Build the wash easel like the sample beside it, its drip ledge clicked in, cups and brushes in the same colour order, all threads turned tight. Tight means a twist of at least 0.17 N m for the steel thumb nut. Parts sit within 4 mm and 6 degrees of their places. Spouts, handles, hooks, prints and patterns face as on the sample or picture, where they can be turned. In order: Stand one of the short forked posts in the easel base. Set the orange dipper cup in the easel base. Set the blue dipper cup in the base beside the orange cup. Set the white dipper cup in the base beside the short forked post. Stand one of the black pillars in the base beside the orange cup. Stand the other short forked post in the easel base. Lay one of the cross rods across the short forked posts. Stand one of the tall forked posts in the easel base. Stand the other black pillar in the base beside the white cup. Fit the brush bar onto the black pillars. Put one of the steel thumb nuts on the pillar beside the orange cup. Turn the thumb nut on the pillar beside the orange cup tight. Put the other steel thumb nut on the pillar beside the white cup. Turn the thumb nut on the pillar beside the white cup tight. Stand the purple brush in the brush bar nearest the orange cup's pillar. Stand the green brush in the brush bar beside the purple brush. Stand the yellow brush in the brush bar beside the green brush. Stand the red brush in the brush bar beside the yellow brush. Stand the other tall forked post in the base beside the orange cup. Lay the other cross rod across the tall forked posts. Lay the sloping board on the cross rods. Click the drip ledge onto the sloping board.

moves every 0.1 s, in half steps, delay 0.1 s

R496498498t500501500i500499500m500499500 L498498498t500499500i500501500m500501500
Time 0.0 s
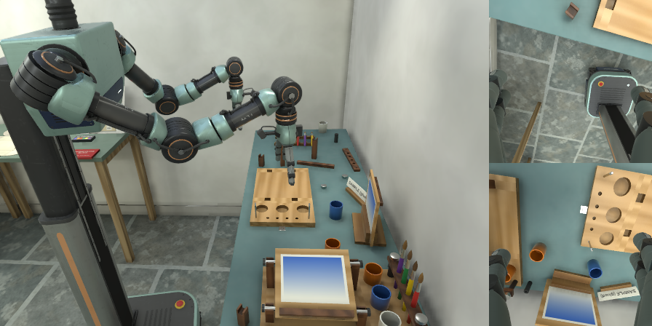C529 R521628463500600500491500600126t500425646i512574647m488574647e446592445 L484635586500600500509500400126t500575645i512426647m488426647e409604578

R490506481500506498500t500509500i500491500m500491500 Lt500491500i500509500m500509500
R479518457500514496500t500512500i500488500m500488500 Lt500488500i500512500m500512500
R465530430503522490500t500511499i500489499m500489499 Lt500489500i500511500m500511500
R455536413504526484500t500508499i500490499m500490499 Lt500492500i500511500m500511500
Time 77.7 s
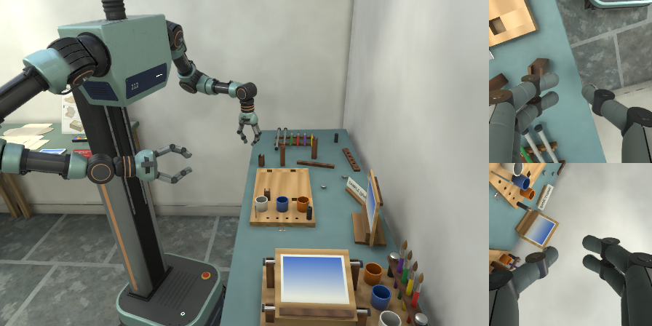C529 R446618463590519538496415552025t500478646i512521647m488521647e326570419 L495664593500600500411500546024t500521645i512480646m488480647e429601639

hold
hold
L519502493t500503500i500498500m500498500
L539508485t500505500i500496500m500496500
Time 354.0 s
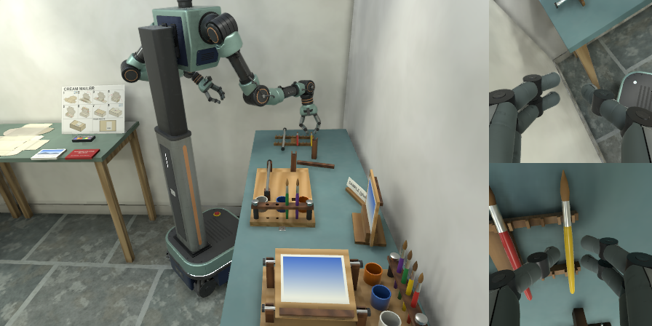C529 R577681650514598488597485482021t500480645i512519647m488519647e505616610 L456648708569570483446534423022t500520646i512481647m488481646e341596691

R498514493
R497528487
R499536489
R502536491
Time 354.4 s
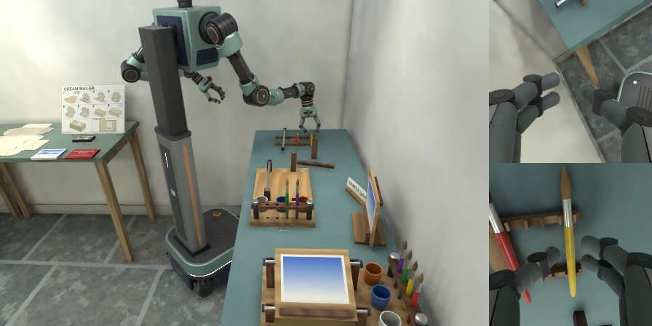C529 R577683649513598488597485482021t500480645i512519647m488519647e505616610 L456648708569570483446534423022t500520646i512481647m488481646e341596691

R503522497
hold
R498498499
hold
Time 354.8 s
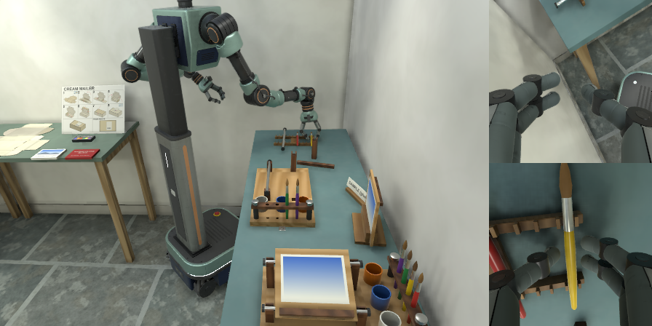C529 R578689647513598488597485482021t500480645i512519647m488519647e506615610 L456648708569570483446534423022t500520646i512481647m488481646e341597691

hold
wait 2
R498498496
hold
hold
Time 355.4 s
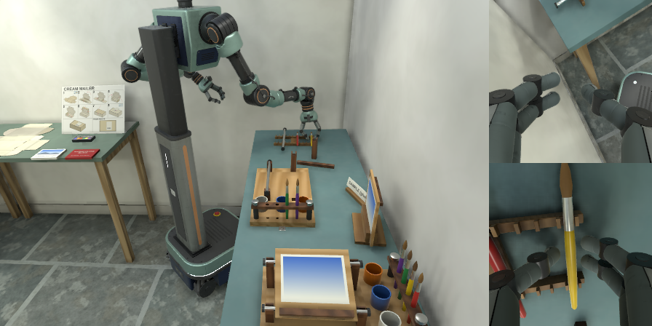C529 R578689647513598488597485482021t500480645i512519647m488519647e506615610 L456648708569570483446534423022t500520646i512481647m488481646e341597691

hold
Rt500505500i500495500m500495500
hold
Rt500505500i500495500m500495500
Rt500505500i500495500m500495500
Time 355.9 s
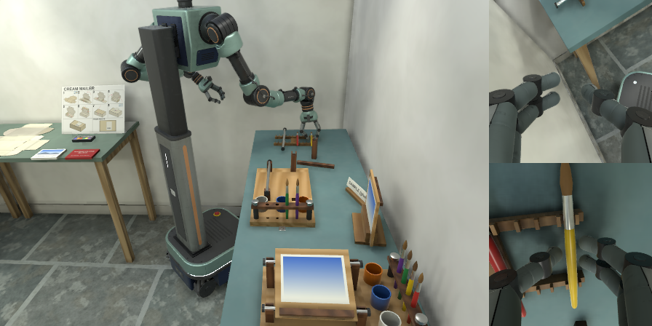C529 R578689647513598488597485482017t500483645i512517647m488517647e505616610 L456648708569570483446534423022t500520646i512481647m488481646e341596691

Rt500505500i500495500m500495500
Rt500501500i500495500m500499500
Rt500504498i500497498m500496498
Rt500512494i500491496m500490496
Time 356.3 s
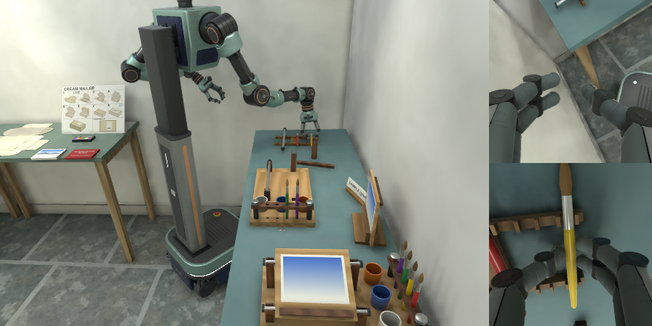C529 R578689647514598488597485482009t500487646i512512647m488513647e505616610 L456648708569570483446534423022t500520646i512481647m488481646e341596691

Rt500520490i500486493m500485493
Rt500521489i500485493m500484492
Rm500484493
hold
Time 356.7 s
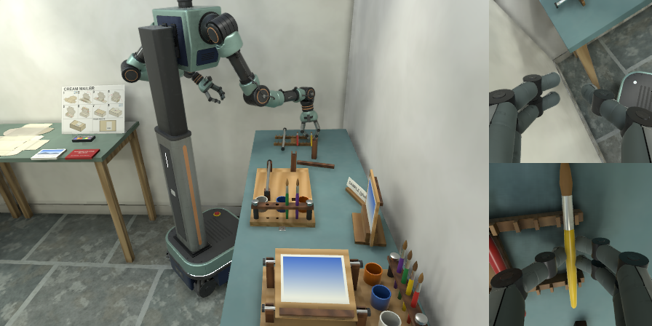C529 R578689647513598488597485482006t500488645i512511646m488511646e505616610 L456648708569570483446534423022t500520646i512481647m488481646e341596691

hold
R498470496496492502500
R495438491490482502500
R491410480486474504500
R487398469482468506500
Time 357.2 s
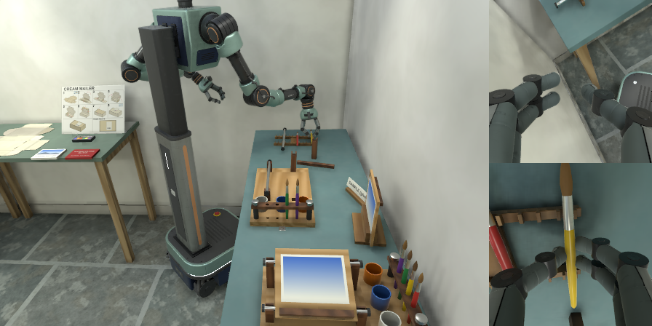C529 R578685647513598487598485486005t500488645i512511646m488511646e505616609 L456648708569570483446534423022t500520646i512481647m488481646e341596691

R485392462478462508500
R483396458475458511500
R479402449476452507500
R476418438479446501500
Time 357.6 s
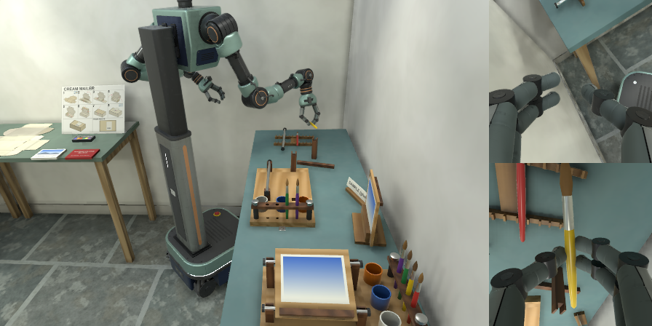C529 R574662639513596476598490516005t500489645i512511646m488511646e504617606 L456648708569570483446534423022t500520646i512481647m488481646e341596691

R468436422478442495500
R463456410477442494500
R459476402473444498500
R459488396468448507500
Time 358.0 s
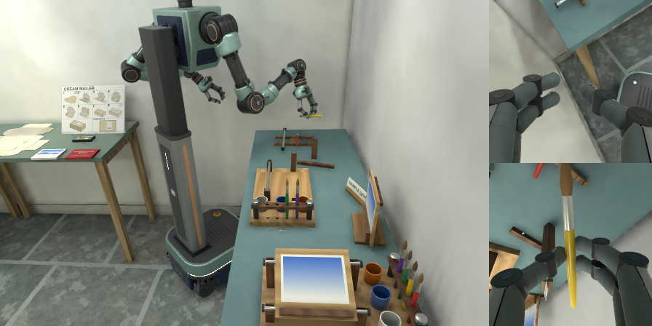C529 R569649625526592469584494553005t500489645i512511646m488511646e497619592 L456648708569570482446534423022t500520646i512481647m488481646e341596691

R458496393464450512500
R460500397463454516500
R459500396462454521500
R458500393461454525500
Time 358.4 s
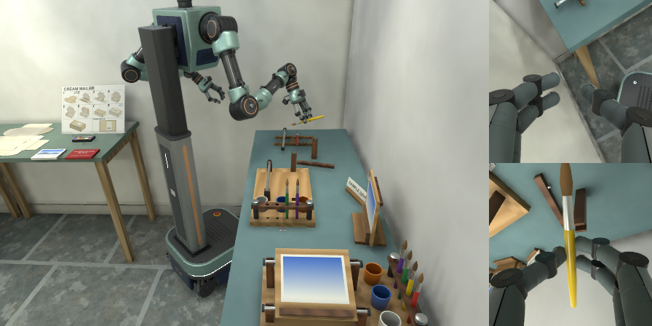C529 R562647606533586461563511577005t500489645i512511646m488511646e490616569 L456648708569570483446534423022t500520646i512481647m488481646e341597691

R458500393462458528500
R460500394461460532500
R460498397460464537500
R463498400458466538500
